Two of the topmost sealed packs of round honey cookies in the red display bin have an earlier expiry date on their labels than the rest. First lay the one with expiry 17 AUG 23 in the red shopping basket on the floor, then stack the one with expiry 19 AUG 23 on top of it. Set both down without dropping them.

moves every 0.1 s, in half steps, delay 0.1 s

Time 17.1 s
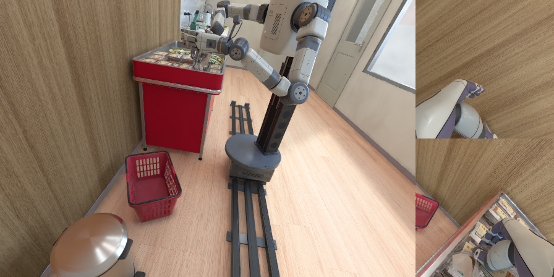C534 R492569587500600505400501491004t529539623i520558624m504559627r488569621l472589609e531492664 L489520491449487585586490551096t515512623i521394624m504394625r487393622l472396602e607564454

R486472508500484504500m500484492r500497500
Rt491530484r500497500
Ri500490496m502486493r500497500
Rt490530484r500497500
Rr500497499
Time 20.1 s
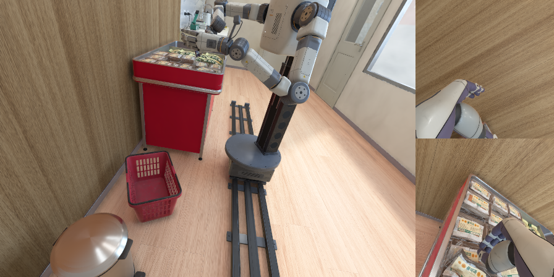C534 R494561590501600507409498542000t518542621i518557626m504549625r488558621l473587609e524491656 L489520491449487585586490551096t515512623i521394624m504394625r487393622l472396602e608563454

Rt498474503i502525501m500529501r500522500l500495500
Rt499470501i501535500m500538500r500530500l500508500
Rt499465500i501528500m500536499r500535500l500522496
Rt499465496i501534493m500535495r500535496l500525490
Rt500469492i501536485m500532489r500538485l499528482
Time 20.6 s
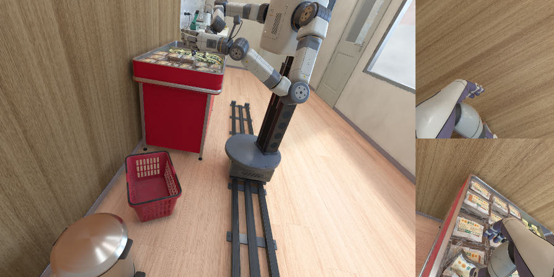C534 R494561590501600507409498542079t516500624i520592627m504596626r488595623l473595607e524490656 L489520491449487585586490551096t515512623i521394624m504394625r487393622l472396602e608563454

Rt499472485i501530483m500525486r500525486l497524481
Rt499481487i500515489
Rt499489490i500506494m500508494r500508494
R502504499500502500500t500502503i500488509m500490509r500491508l501488510
R509514501500504500500t500514509i500488509m500489509r500489509l502489510
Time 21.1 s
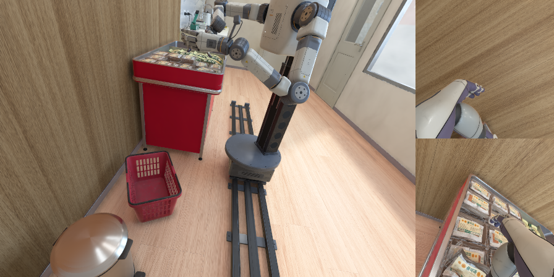C534 R494561590501600507409498542096t515465608i521626610m504627611r487628607l470621589e524490656 L489520491449487585586490551096t515512623i521394624m504394625r487393622l472396602e608563454

R515528500499508498500t500513509i500487509m500488509r500487509l501489509
R522542502499512498500t500509504i500493504m500494503l500497502
R525554503499516498500t500504502i500494503m500494503r500495503
R525564503499518498500t500503502r500495503
R519568503499518498500t500505503e489534478
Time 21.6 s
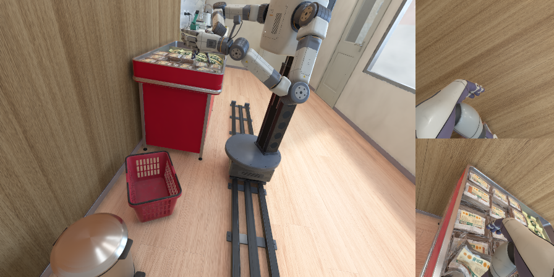C534 R498570591503600506413499550096t515480619i521610622m504611623r488613618l472605602e523495654 L489520491449487585586490551096t515512623i521394624m504394625r487393622l472396602e608563454

R514570503499514498500t500502501i500496502m500498501r500498501e490530480
R509564501500508500500t500497498i501500500m500500501
R504554500500504500500t500504501m500499500
R502544499t500516504i500496501m500497500
R500532500t500525506i499490503m500494501
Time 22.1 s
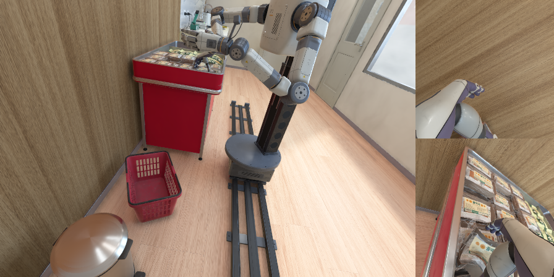C534 R501585591504600506418500557096t515484621i521608622m504609624r488610620l472605602e521503650 L489520491449487585586490551096t515512623i521394624m504394625r487393622l472396602e608564454

R500524500t500499501i500499502m500497502r500495502l500495503
R500520500t500492499i500498501
R500518500t500499499i500493500m500494500r500496501
R500510500i500492501m500495500r500495500l500496502
R500504500t500507501i500494501m500495500r500495500l500496502
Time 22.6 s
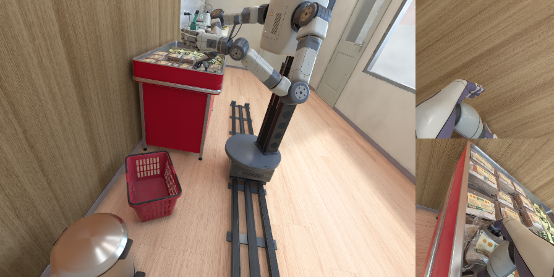C534 R501591591504600506418500557090t515494624i521597625m504601625r488604622l472600605e521507648 L489520491449487585586490551096t515512623i521394624m504394625r487393622l472396602e608564454

Rt500506500i500494500m500495500r500495500l500496502
Rt500505500i500495500m500495500r500495500l500496502
Rt500505500m500495500r500495500l500496502
Rt500506500i500495500m500495500r500495500l500496502
Rm500495500r500495500l501496502
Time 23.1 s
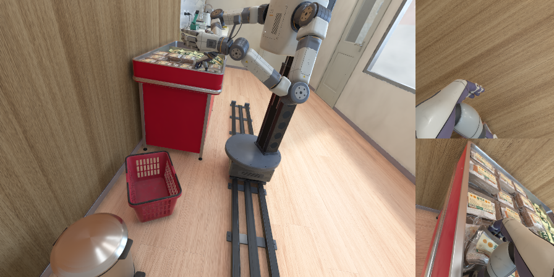C534 R501591591504600506418500557076t516501624i521590625m504594625r488596622l472596607e521507648 L489520491449487585586490551096t515512623i521394624m504394625r487393622l472396602e608564454

Rt499506500i500495500m500495500r500495500l501496502
R500504500t499503500i500495500m500495500r500495500l501499500
R499506498t499501500i500495500m500495500r500495500
R499508498i500495500m500495500r500495500l500502499
R500508500i500495500m500495500r500495500
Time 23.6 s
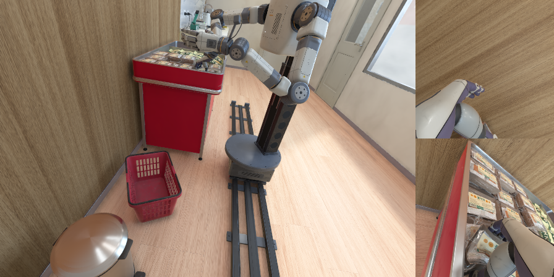C534 R501592591504600506418500557067t516502624i521582625m504586625r488588622l472596607e521507648 L489520491449487585586490551096t515512623i521394624m504394625r487393622l472396602e608564454

R501510502i500495500m500495500r500495500
R501508502i500495500m500495500r500495500
Ri500495500m500495500r500495500
Ri500495500m500495500r500495500
Ri500494500m500495500r500495500
Ri500494500m500495500r500495500
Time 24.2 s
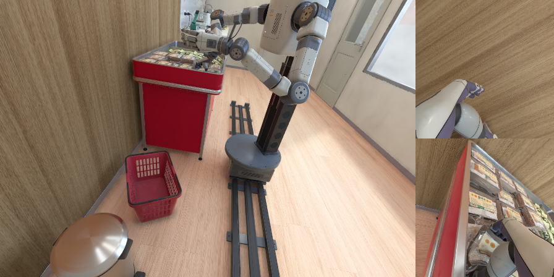C534 R501593591504600506418500557061t515501624i521576626m504578625r488583622l472597606e521508648 L489520491449487585586490551096t515512623i521394624m504394625r487393622l472396602e608564454

Ri500494500m500495500r499500500
R502504499i501493500m500494500
Ri501492499r500501500
Ri500491499m500494499
Rt500509501i500494499m500497499r500499500l501491503
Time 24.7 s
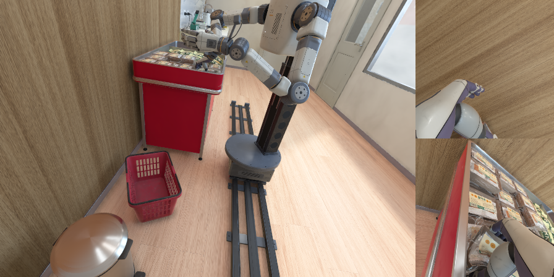C534 R500593591503600506418499557057t515500624i521570626m504574626r488583622l472597606e521508648 L489520491449487585586490551096t515512623i521394624m504394625r487393622l472396602e608564454

R502502499t501524500i499487497m500493498r500498500
R503496501t502539496i499480494m500489497r500496500l500492503
R503490501t503542492i499478492m500487496r500495499l500494502
R502486499t502538490i499478492m500487496r500495499l500495501
R502482499t502534490i499478493m500487497r500495499l501497501
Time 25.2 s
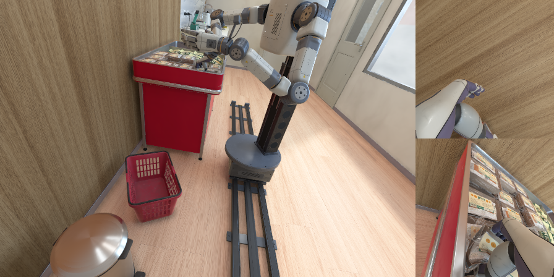C534 R501592591504600506418500557032t517518624i521562624m504568624r488579621l472589609e521508648 L489520491449487585586490551096t515512623i521394624m504394625r487393622l472396602e608564454

R500480500t501532490i500479493m501488497r500495500l501497501e499486503
R498482501t501531490i500479493m501489497e499486503
Rt501532490i499478492m500489497r500496500l500498500
Rt501532490i498478492m500489497r500496499
Rt501533489i501478492m500489497r500495499
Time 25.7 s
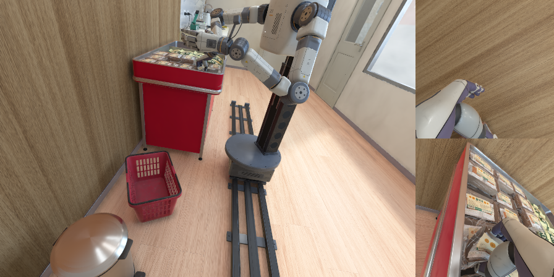C534 R501589591504600506418500557022t517522623i518557624m504560624r488575621l472587609e521506648 L489520491449487585586490551096t515512623i521394624m504394625r487393622l472396602e608564454

Rt502534488i499477491m500489496l500498500
R502494499t502535488m500489496
R503476497i500477491r500497500
R506454493t502535488r500497500l500498500
R507440491498500501500i500477490m501490496r500497500
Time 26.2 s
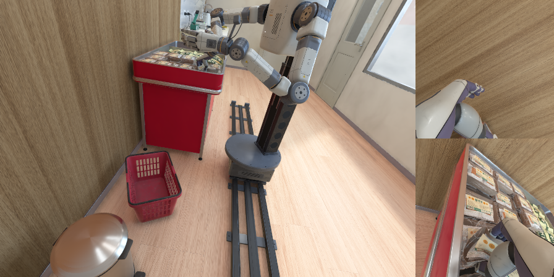C534 R501587591504600506418500557019t517522623i520555626m504557624r488572621l472585609e521505649 L489520491449487585586490551096t515512623i521394624m504394625r487393622l472396602e608563454

R507440491t502537487i498476490m501489496r500497500l500498500
R506452493i498475489r500497500l500498500e500476506
R504462494r500497500e501478508
R501478497t502537486i497475489m500490496r500496499l500497500e502484510
Re504490509
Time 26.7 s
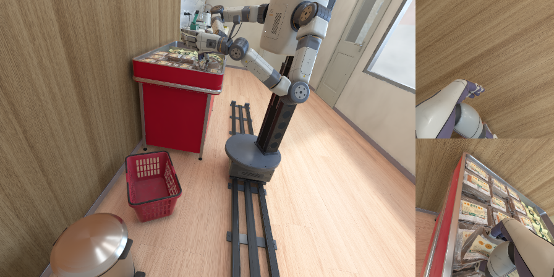C534 R502577589503600507418499557016t517522624i521554626m504553624r488569621l473583609e520501649 L489520491448487585586490551096t515512623i521394624m504394625r487393622l472396602e608563454

Rt503538486r500497500l500497501
R502484499495496498500i497475488l499497501
R504472499495486498500i497475488m501492496r500497500
R504460500493480499500t503539485m501491496r500497499l500499500
R504456500493478499500r500497499
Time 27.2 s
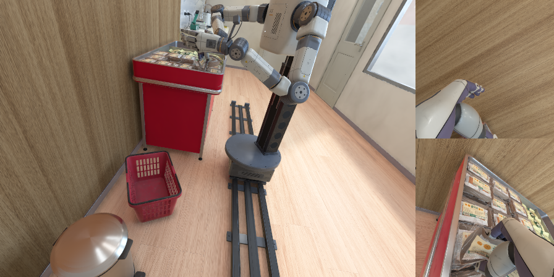C534 R502575589504600507414500552015t517522624i522553626m504551624r488565621l473581610e521499651 L489520491448487585586490551096t515512623i521394624m504394625r487393622l472396602e608563454

R504460500493482499500l500499500
R504476500
R503494501499496498500i496477489
hold
hold
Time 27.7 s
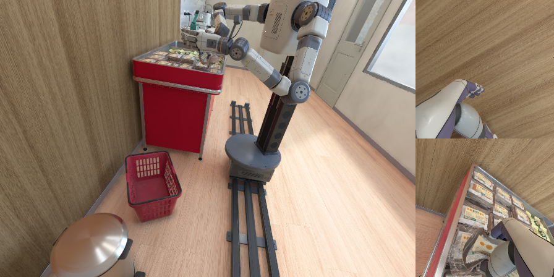C534 R502570589504600504411501545011t515524623i522551626m504550624r488565620l473582609e524496655 L489520491449487585586490551096t515512623i521394624m504394625r487393622l472396602e608563454

R500476500500492500500t504538486r500498500
R500452500503484501500
R498438501503480501500i496477488e513462521
R500454500502482499500m501492496r500497499
R500474500502488499500
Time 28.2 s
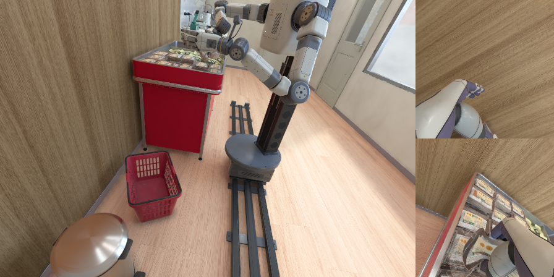C534 R502561589502600506407500536010t514524623i522549625m504549624r488565621l473582609e525492657 L489520491449487585586490551096t515512623i521394624m504394625r487393622l472396602e608563454

hold
R500496500
hold
hold
R489508509494494500500
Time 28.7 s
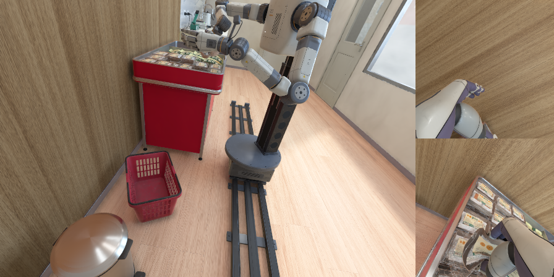C534 R502559589502600506405500532009t514524623i521548625m504549623r488564620l473582609e526490659 L489520491449487585586490551096t515512623i521394624m504394625r487393622l472396602e608564454

R478520520486486502500
R467538531476480505500
R463550532473476507500
R468564528473476507500
R478568520476478505500
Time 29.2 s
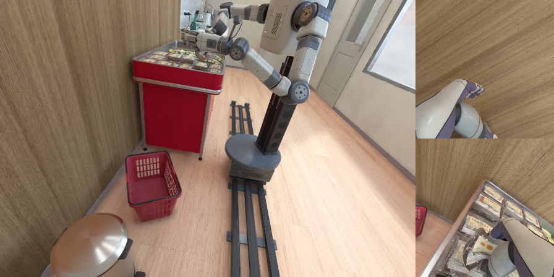C534 R496567594500600491402501519009t514525623i521548625m504548623r488563620l473582609e537493670 L489520491449487585586490551096t515512623i521394624m504394625r487393622l472396602e608563454

R491564510
R498554505494494502500e499512498
R500546500
R499538498
R502524499
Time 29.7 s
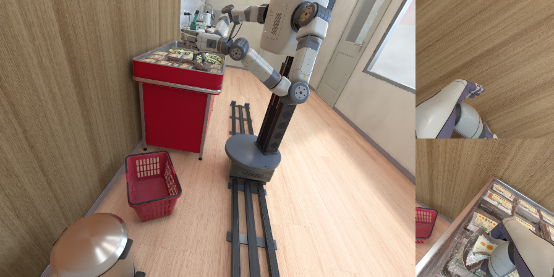C534 R493581595498598483401500511008t513525623i521548625m504548623r488563620l473582609e542497673 L489520491449487585586490551096t515512623i521394624m504394625r487393622l472396602e608564454

hold
hold
R500500500
hold
R500502500m501494497
R501506502500502500500
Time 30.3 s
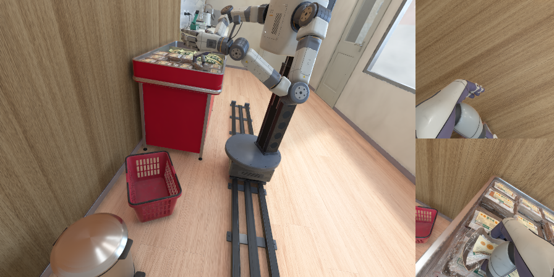C534 R493584595498599483401500511007t513526623i521548625m504548623r488563620l473582609e541498672 L489520491449487585586490551096t515512623i521394624m504394625r487393622l472396602e607564454

R501510502
R501512502
R500512500
R500512500
R500512500
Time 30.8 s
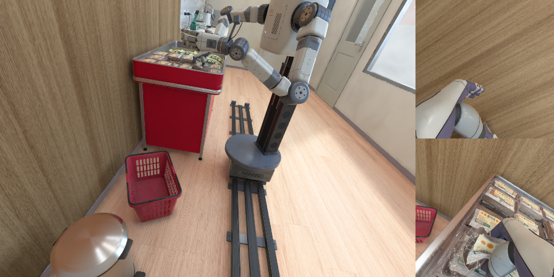C534 R493586595498599483401500511006t513526623i521547624m505547623r488563620l473582609e540500672 L489520491449487585586490551096t515512623i521394624m504394625r487393622l472396602e607564454

R501512502
R501512502
hold
hold
hold
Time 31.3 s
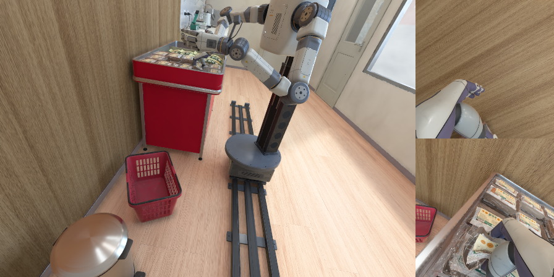C534 R493589595498599483401500511005t513527623i521547624m505547623r488563620l474582609e539501671 L489520491449487585586490551096t515512623i521394624m504394625r487393622l472396602e607564454

R500502500t504527491i498486493m500500499r500502501l499500500
Rt501500503i501512503m499528505r499525502l498512497
Rt501461499i501543502m499560499r499549496l497533485
Rt501443484i500565488m500575484r500554487l496537477
Rt500450477i498566474r500542482l498527477
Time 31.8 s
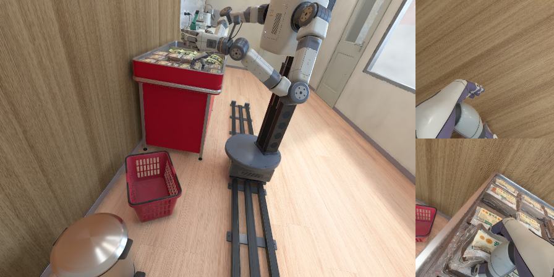C534 R494589595498599483401500512068t515502625i523579628m504591626r487599621l471607600e539501671 L489520491449487585586490551096t515512623i521394624m504394625r487393622l472396602e607564454

Rt498469480i498539480r500522487l499511488
Rt500490491i499513490
Rt501499498i500501499m500502498
Rt499501500
R500488500t500506505i500495504m500495504r500496504l502495506
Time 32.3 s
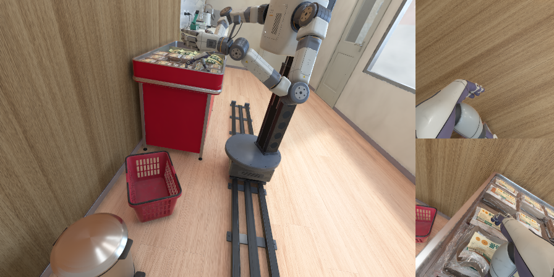C534 R493589595498599483401500512096t515463606i521630607m504630608r487630605l470624585e539501671 L489520491449487585586490551096t515512623i521394624m504394625r487393622l472396602e607564454

R500460500i500494505m500495504
R499436498504500500500t501504504i500494505m500496504r500495504
R499430498517500500500t501502503i500495504m500496504r500495504e489466494
R500436494531500496500t500502503m500496504e466472475
R500444494539500495500t500503503e453472463
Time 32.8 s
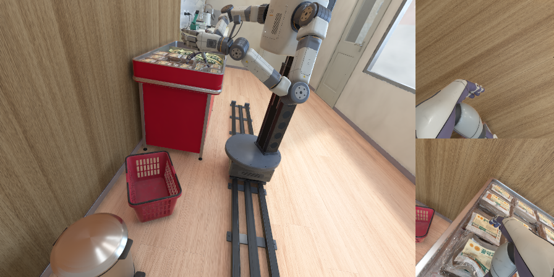C534 R493578596498599489401499512096t515469612i521622614m504624614r487624610l472618592e540497672 L489520491449487585586490551096t515512623i521394624m504394625r487393622l472396602e607564454

R498452494541500494500t500501500i500499501m500499500r500499501e447474454
R499452496541500494500t500506502i500496502m500498500e447474450
R499452498543500494500t500501500i501500500m499500500e446476446
R500452500543500494500t500503502i500498501m500498501e452470446
R500456500539498495500t500508504i500496502m500497501
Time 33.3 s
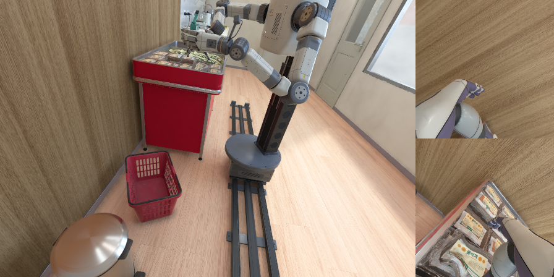C534 R493565596503597523401500512096t515473614i521619615m504621616r487622612l472618592e529491662 L489520491449487585586490551096t515512623i521394624m504394625r487393622l472396602e607564454

R501464502533500497500t500513506i500492503m500495501
R501474502525500497500t500497498i500503498m500502499
R500484500514500498500i500506497m500504499
R500494500
R500500500
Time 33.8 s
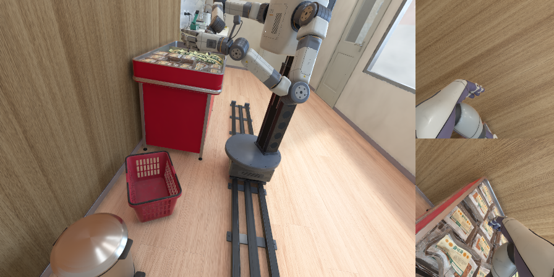C534 R494558597505590543401500511096t515475615i521620615m504621616r487622612l472618592e521486652 L489520491449487585586490551096t515512623i521394624m504394625r487393622l472396602e608563454

hold
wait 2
R506520509500504500500t500503502i500496503m500495503r500495504l500495505
R510542515498508501500t500505503
R518570523497514499500i500496503m500495503r500494504
R519586525497516499500t500502502i500496503m500497503e499542498
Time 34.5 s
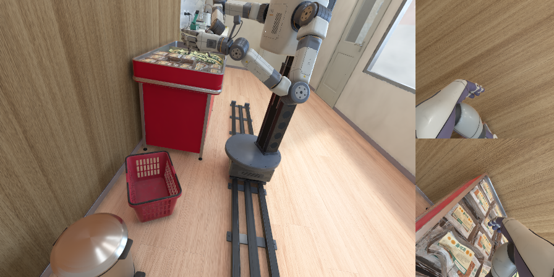C534 R495563599506590543401500515096t515477617i521617617m504617618r487618615l472612597e521488652 L489520491449487585586490551096t515512623i521394624m504394625r487393622l472396602e608563454

R515598520497514499500m500498502e495546487
R510596513498510501500t500501501
R505580507t500501500i500498501m500498501
R503560501t500507502i500495502m500496501r500493504l500495504
R500544500t500506504i500490506m500490505r500489505l500486509
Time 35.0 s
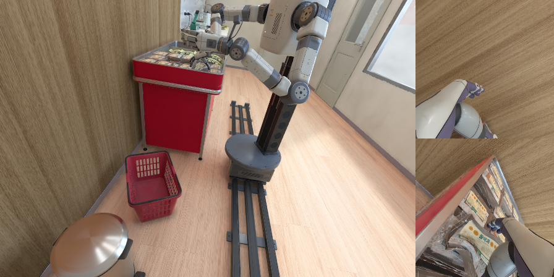C534 R498584602510591541403500523096t515480618i521613620m504614621r487615617l472611598e521499650 L489520491449487585586490551096t515512623i521394624m504394625r487393622l472396602e608563454

R500534500t500509505i500490505m500489504r500488504l500486508
R500520500t500510504i500491504m500490503r500489501l500491505
Rt500512503i500491502m500489501r500487500l500489504
Rt500510501i500487500m500488500r500488500l500488503
Ri500489500m500488500r500487500l500490502
